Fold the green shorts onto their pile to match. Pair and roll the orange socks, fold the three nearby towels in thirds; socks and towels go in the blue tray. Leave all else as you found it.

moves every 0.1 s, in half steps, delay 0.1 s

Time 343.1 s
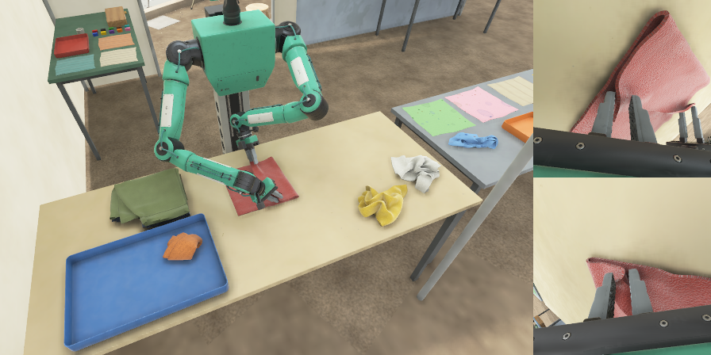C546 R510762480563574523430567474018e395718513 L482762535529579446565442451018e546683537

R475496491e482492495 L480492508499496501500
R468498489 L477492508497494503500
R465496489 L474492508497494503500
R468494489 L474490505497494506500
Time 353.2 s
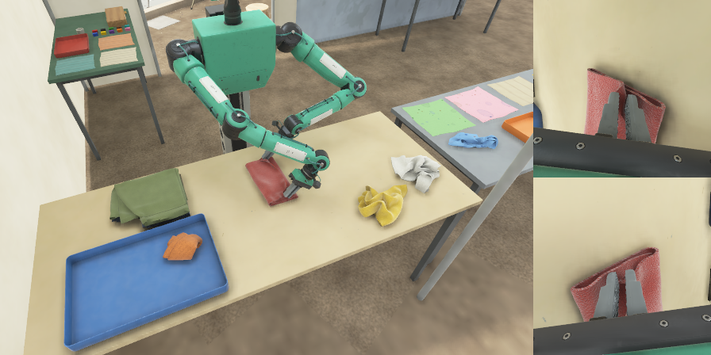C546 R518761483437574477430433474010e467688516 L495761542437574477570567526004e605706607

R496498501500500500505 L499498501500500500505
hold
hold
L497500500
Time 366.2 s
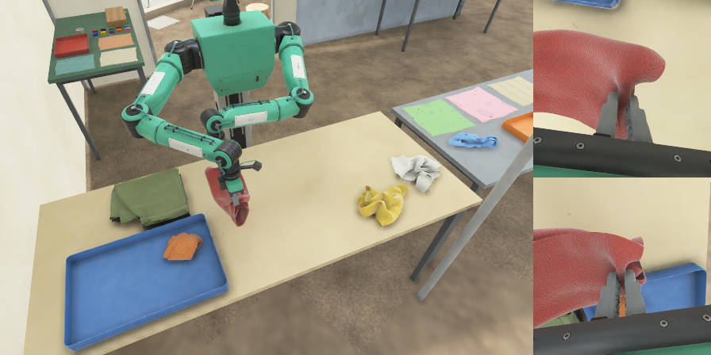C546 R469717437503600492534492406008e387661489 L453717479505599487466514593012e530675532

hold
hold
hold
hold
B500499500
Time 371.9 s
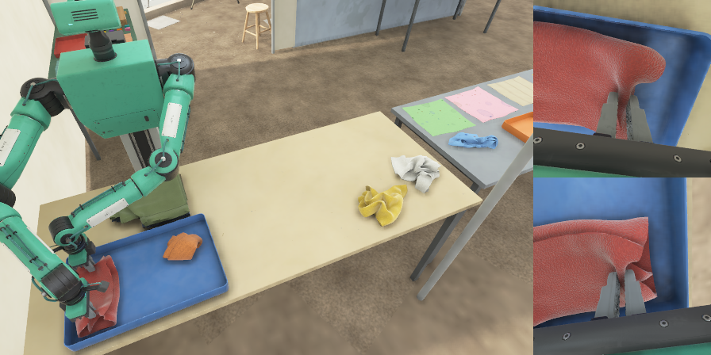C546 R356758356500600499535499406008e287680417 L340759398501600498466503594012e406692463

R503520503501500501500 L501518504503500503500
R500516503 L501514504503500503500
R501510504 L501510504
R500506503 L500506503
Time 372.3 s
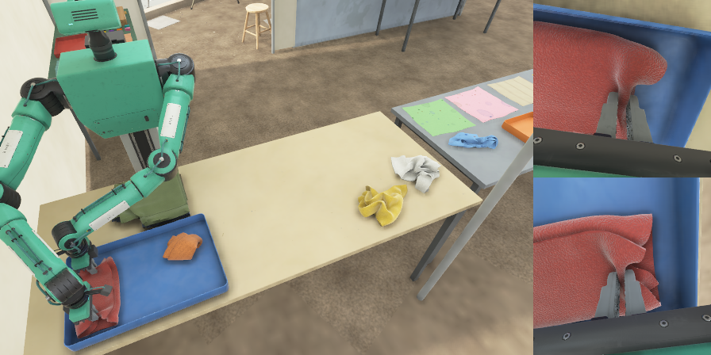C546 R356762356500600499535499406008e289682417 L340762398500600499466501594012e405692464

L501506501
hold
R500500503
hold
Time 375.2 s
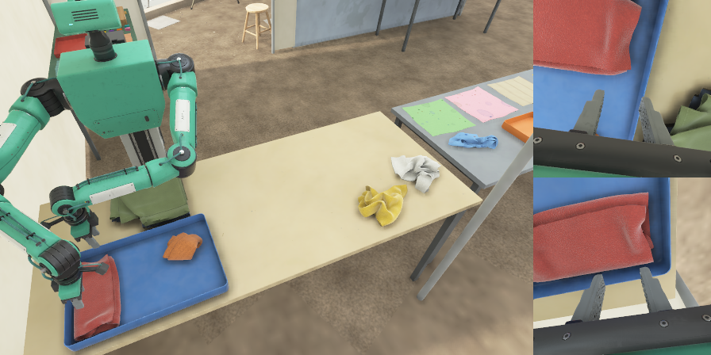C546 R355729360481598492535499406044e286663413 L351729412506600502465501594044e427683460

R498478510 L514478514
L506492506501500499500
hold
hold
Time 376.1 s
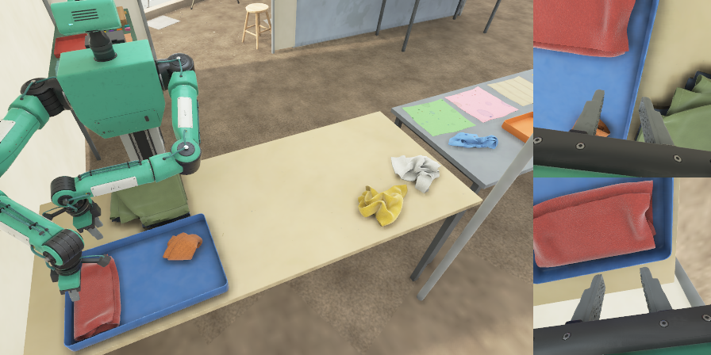C546 R354725361476597491535500406044e287661413 L353726414508600503465500594044e429679459

L503498503
hold
hold
R510498504 L515500505500494500500
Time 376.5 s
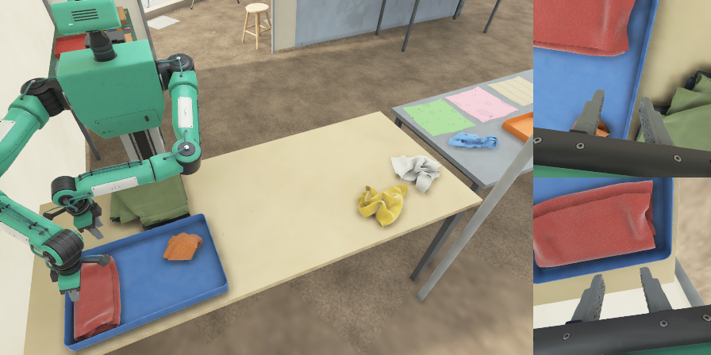C546 R354725361476597491535500406044e287661413 L354726414508600503465500594044e429680460

R518500507500500497500 L534500506499486501500
R525500512501500496500 L551502507499480501500
R529502513503500494500 L558502508499478501500
R534502515502500493500 L563502508499474501500
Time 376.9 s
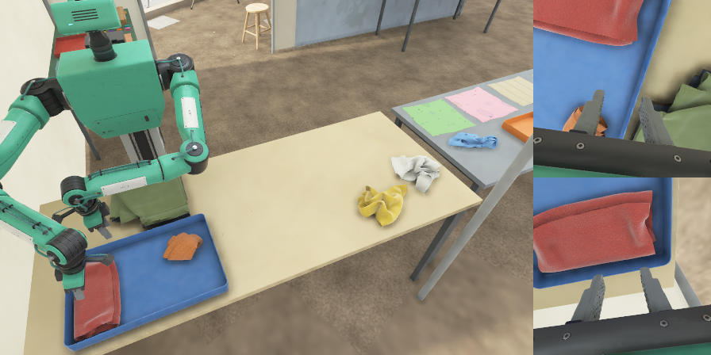C546 R359726363479597492535500406044e289662413 L363726415507600503453500588044e438682462

R536504515502500493500 L572502508500472503500
R539504515502500493500 L579504510500468503500
R541504516503500492495 L582504510499466501500e566508531
R544502516503500492500 L585504510499466501500
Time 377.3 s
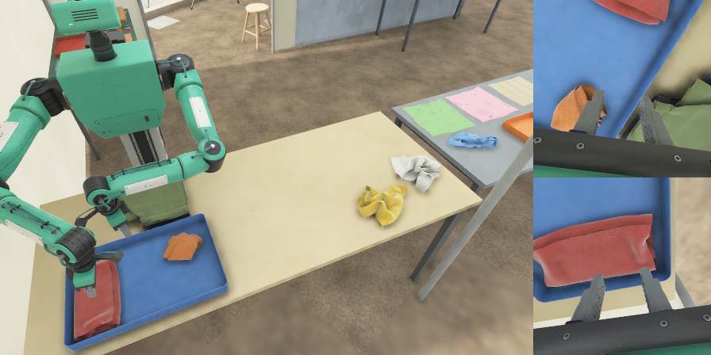C546 R368727366485599494535500406039e293664413 L382727416504600503432500573044e452685468

R544502516503500492500 L588504510499466501500
R544504516503500492500 L588506510499466501500
R542506518503500492500 L586504509497464503500
R542504518503500492500 L586504509497464500500
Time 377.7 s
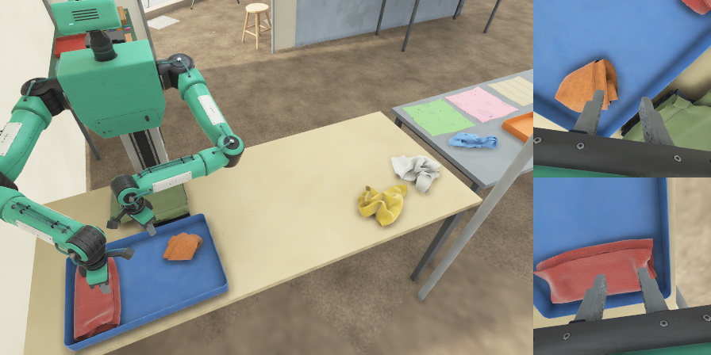C546 R377729368490599496535500406039e299666413 L398729417501600503416500555044e467687477

R542502515503500492500 L580504509497466500500
R538504513502500493500 L578504509497468500500
R536504515502500493495e530502502 L573504507499470501500
R532502513503500494500 L566502508499474501500e538496533
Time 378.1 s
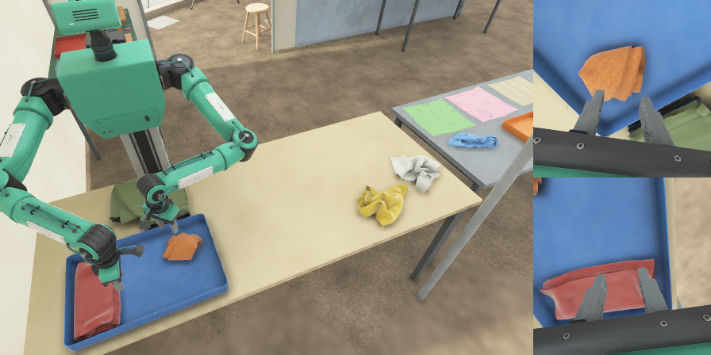C546 R386730371496600498534500406034e304668413 L417730419500600501405500531044e477688486

R528502512503500494500 L559502507497476500496
R524502510501500496500 L549502505497480500500
R515500507501500496500 L538502505500484500500
R508498506 L520500503
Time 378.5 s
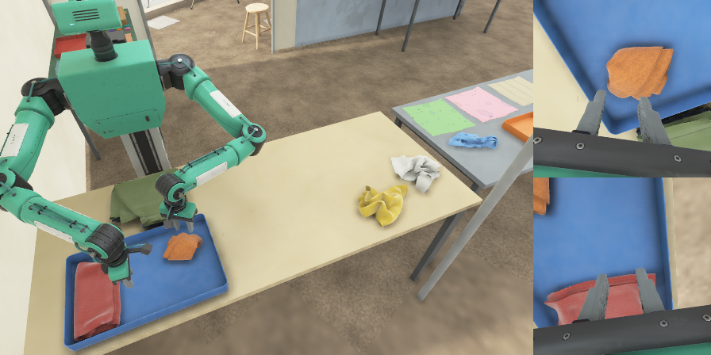C546 R391730372499600500534500406034e307668414 L427731419500600500402500518040e484688492

L504498501
L499498501499500499500
R499498501
hold
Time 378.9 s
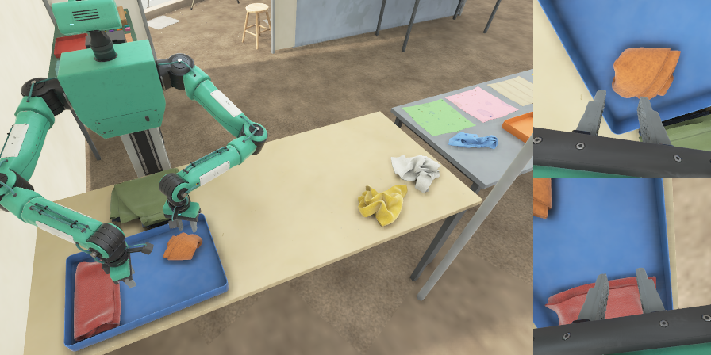C546 R391730373500600500535500406034e308669414 L428731419500600500401500517040e484688493

hold
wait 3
R496498501 L496496501
L494496500
R496498501
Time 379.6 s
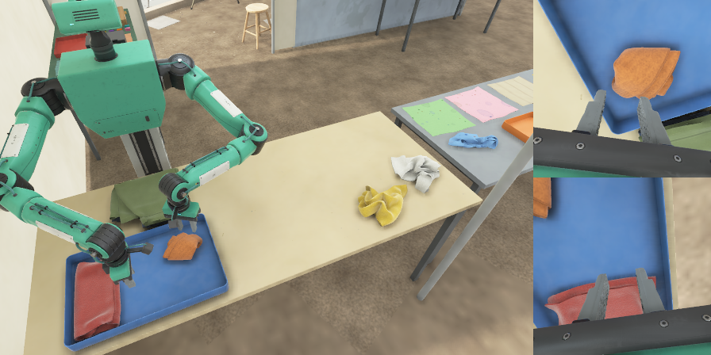C546 R391730372500600500535500406034e307669414 L427731419500600500401500517040e484688492

hold
hold
hold
B500501500
B500505500
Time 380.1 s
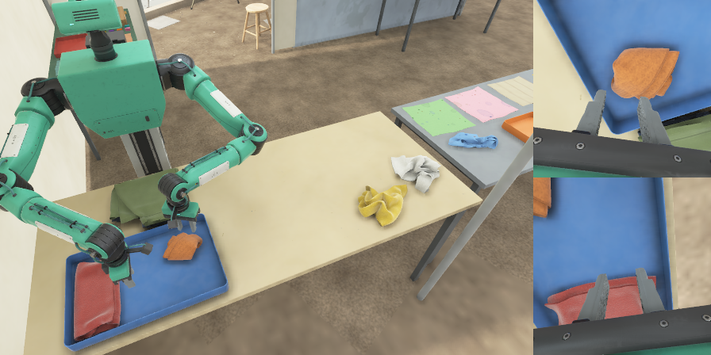C546 R391730372500600500535500406034e307669414 L427731419500600500401500517040e484688492

B500510500
B500516500
B500521500
B500526500
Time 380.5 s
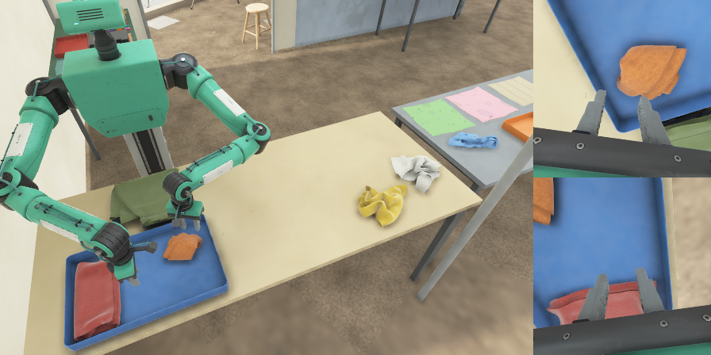C546 R397731374500600500535500406034e313669416 L433731421500600500401500517040e490688494

B499531500
B499536500
B499540500
B500544500
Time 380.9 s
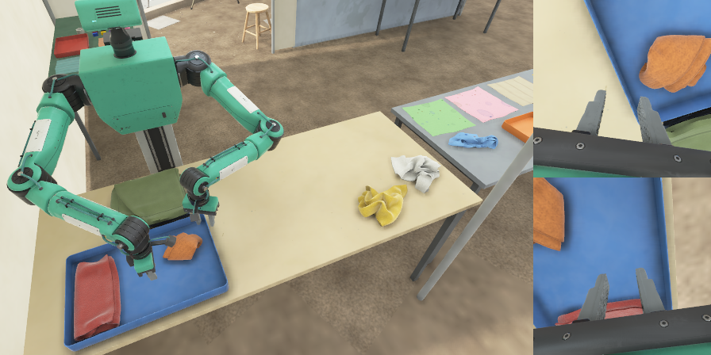C546 R411730380500600500535500406034e327669422 L447730427500600500401500517040e504688500

B500548500
B500552500
B499557500
B499560499
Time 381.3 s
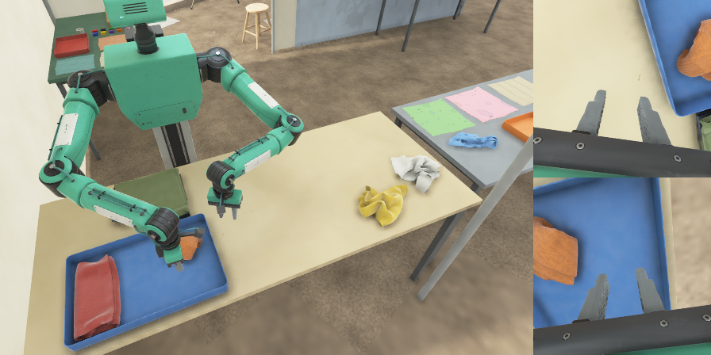C546 R435731389500600500535500406034e349669429 L471731435500600500401500517040e525688508

B499563499
B499565500
B499568500
B500569500
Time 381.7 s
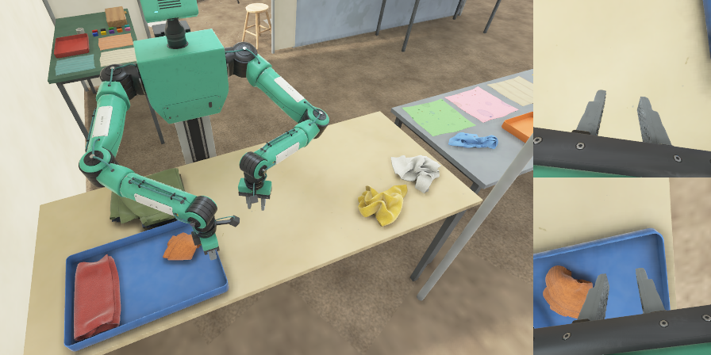C546 R462730399500600500534500406034e375669439 L498731445500600500402500517040e551688517

B500573500
B499573500
B499575500
B499575500
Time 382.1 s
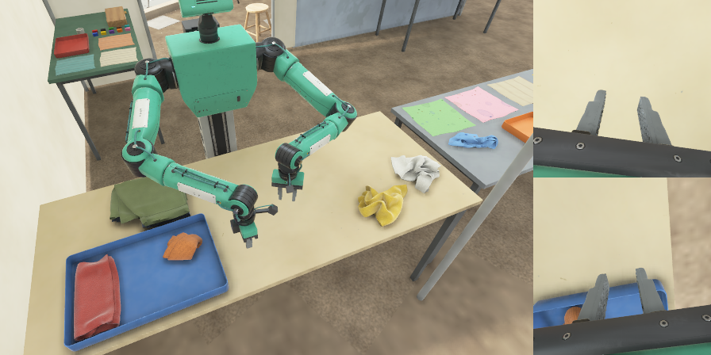C546 R488731409499600500534500406034e404669450 L525731455500600500402500517040e581688528

B499576500
B499574500
B499575500
B499572500
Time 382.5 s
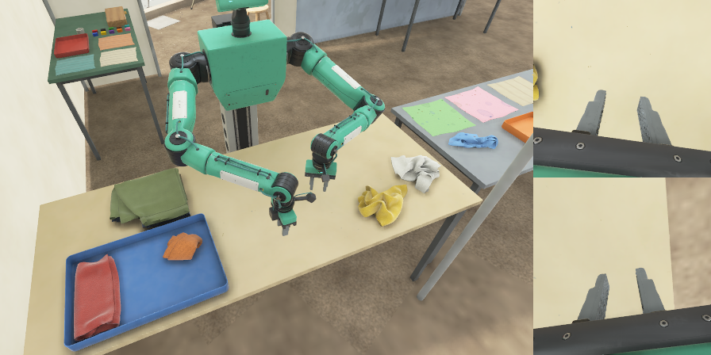C546 R523730421499600500534500406034e435669462 L559731468500600500402500517040e612688540

B499571500
B499570500
B499569500
B499565500
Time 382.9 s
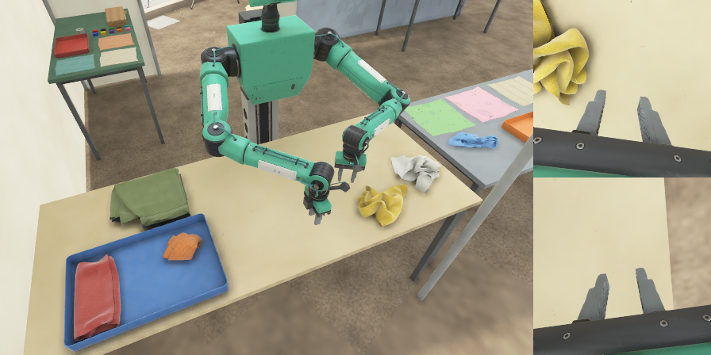C546 R547730431499600500534500406034e464669472 L584731477500600500402500517040e640688550

B500563500
B500559500
B499556500
B499552500
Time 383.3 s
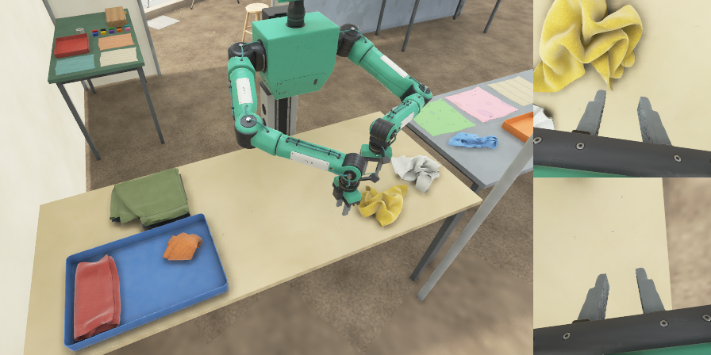C546 R575731441499600500534500406034e488669481 L611731487500600500402500517040e665688559

R496498501499500499500 B499549500
B500544500
B500540500
B500535499
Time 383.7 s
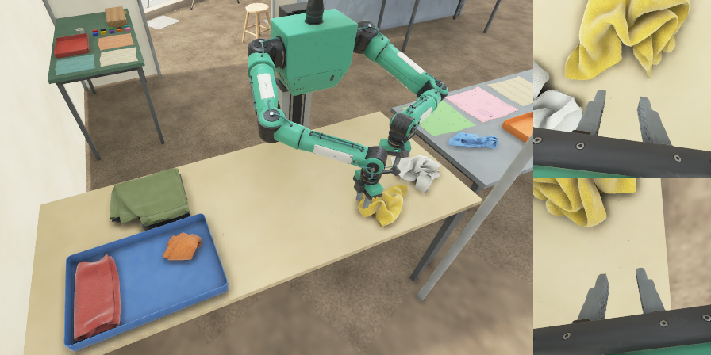C546 R590731447500600499534500406034e506669488 L627731493500600500402500517040e683688566

B499531499
B499525500
B500520501
B500515500
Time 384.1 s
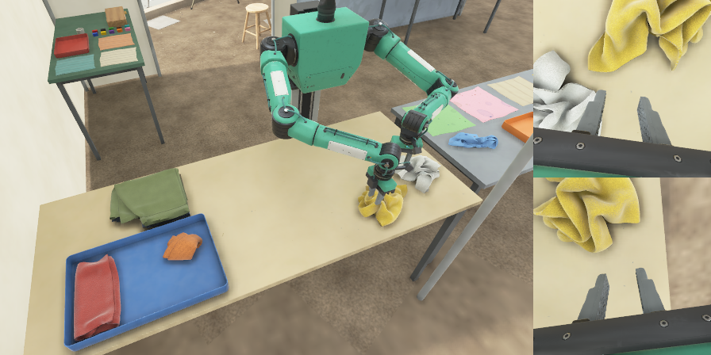C546 R601730451500600499534500406034e517669492 L637731497500600500402500517040e694688570

B500510500
hold
L496498501
hold
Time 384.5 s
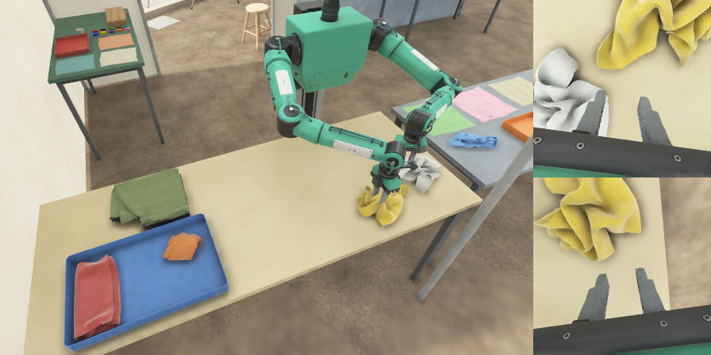C546 R603731451500600500534500406034e519669493 L640731498500600500402500517040e696688571

R497498503
hold
hold
hold
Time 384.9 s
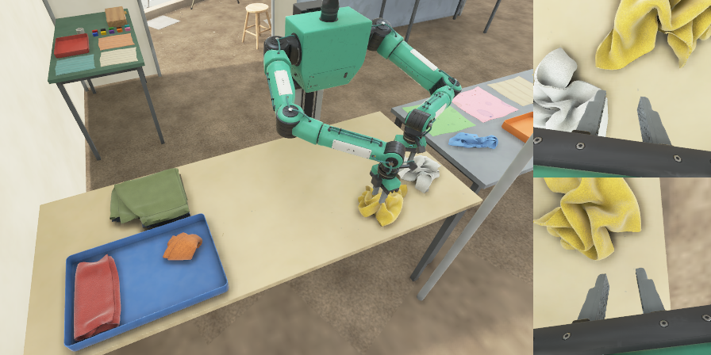C546 R603731451500600500534500406034e519669493 L640731498500600500402500517040e696688571

hold
R504506501 L504506501500494500500
R510514502 L511514500500488500500
R520528500 L520528498500478500500
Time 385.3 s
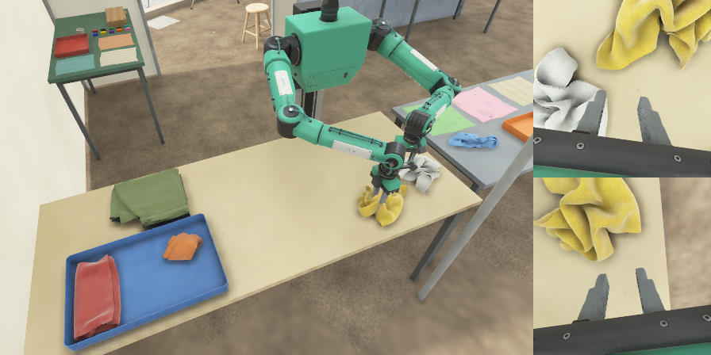C546 R604732451500600500534500406034e521670493 L641732498500600500401500513040e696689572

R526538498 L526538495500470500500
R528548498 L531550495500466500500
R531552498 L531554495500464500500
R528554498 L530554496500468500500
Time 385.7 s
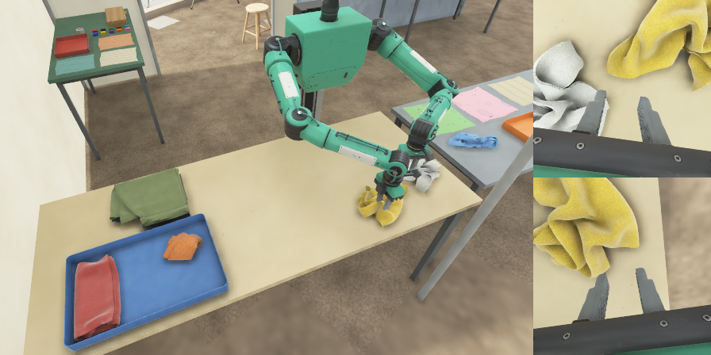C546 R612744450500600500534500406034e530675496 L648744496500600500401500486040e696694575

R524554499 L524554496500472500496
R513552502 L516550499499482499500
R506546500 L506544500499492499500
R499546501 L501542501500496500500
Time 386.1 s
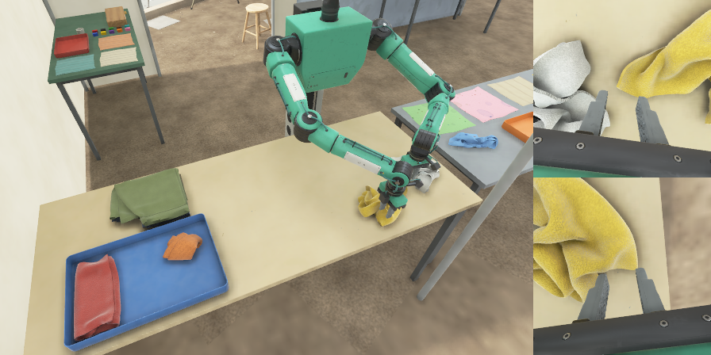C546 R614756449500600500534500406034e537680500 L651755495500600500403500474036e695698577

R499544501 L499540501
R497540503 L499536501
R499534501 L497530500
R499528504e522508512 L497524500e494504497
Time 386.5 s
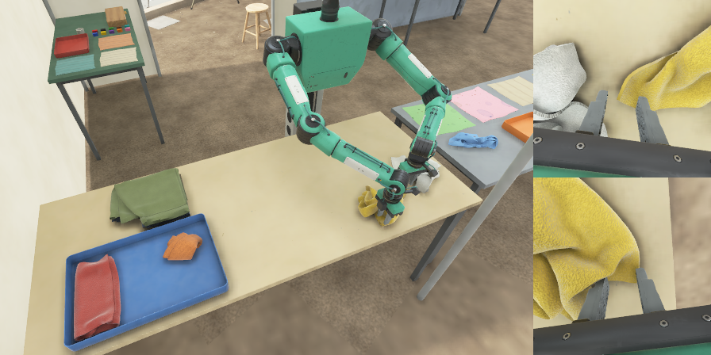C546 R615764449500600500534500406034e540685502 L651763495500600500403500474036e693702578

R497520503 L497520503
R496518501 L499514501
R494522503503500500500 L497512500
L499506499
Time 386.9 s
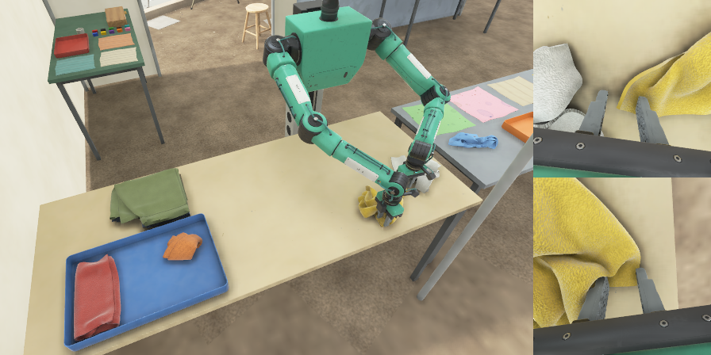C546 R615766450501600500534500406034e542685503 L651767495500600500403500474036e693702578

R494510503
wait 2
R494510503
R494508503 L499498501500500500489
R494504503
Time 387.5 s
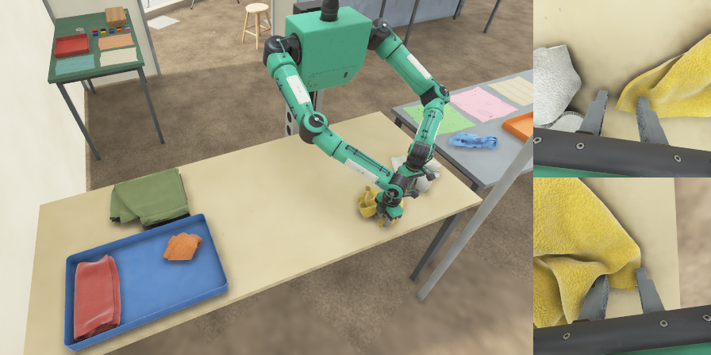C546 R615766450501600501534500406034e543685503 L651767495500600500403500474036e693702578

R494498503 L499498501500500500481
R494494503
R494488503 L499498501499500499492
R496480501 L499498501499500499492
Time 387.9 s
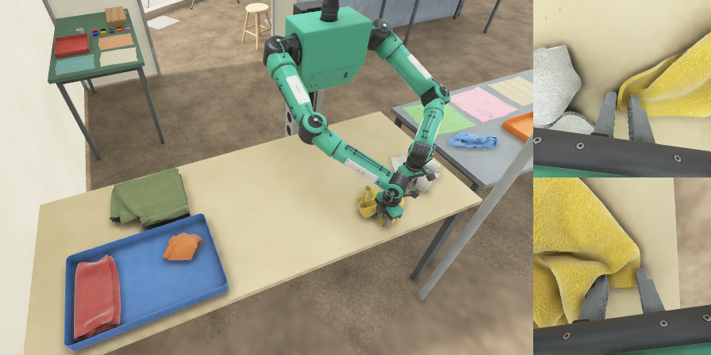C546 R615766450500600501534500406034e541685502 L651767495500600500403500474006e693702578

R496476501 L499498501500500500495
R497474503
R497472503
R489464503
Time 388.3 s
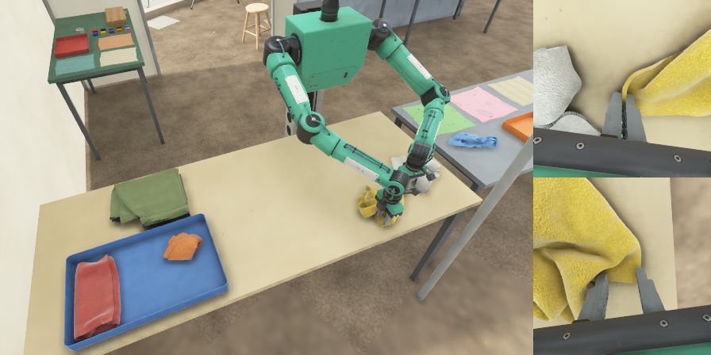C546 R614761450500600500534500406034e539683501 L651767495500600500403500474003e693702578

R476458504
R457452505
R447452509
R462470506
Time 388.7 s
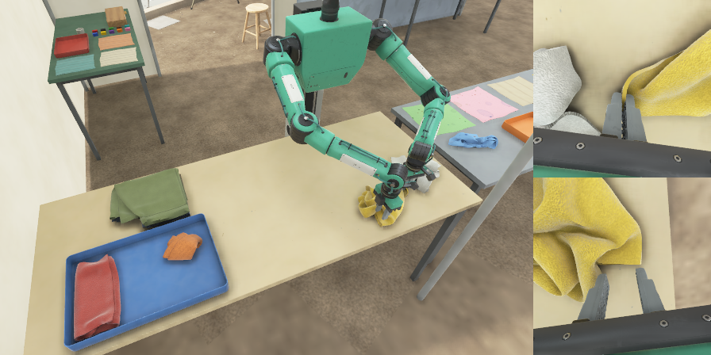C546 R607751451500600500534500406034e526679497 L651767495500600500403500474003e693702578

hold
R500498503
Re508494500
hold
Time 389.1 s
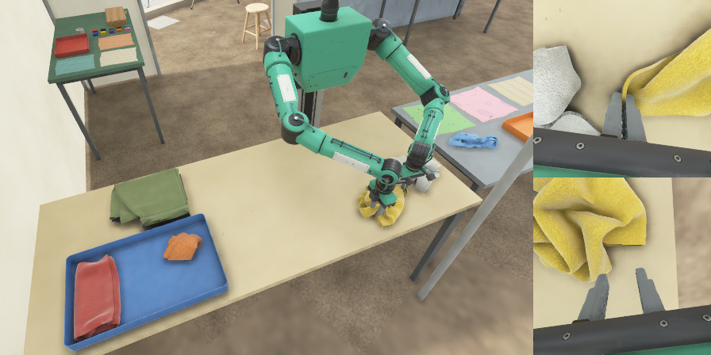C546 R605750451500600500534500406034e524678496 L651767495500600500403500474003e693702578

hold
R480486505502502493505 L497482500500504500500
R462470506504504487516 L493460498500508500500
R438452510509508478500 L487434496500514500500
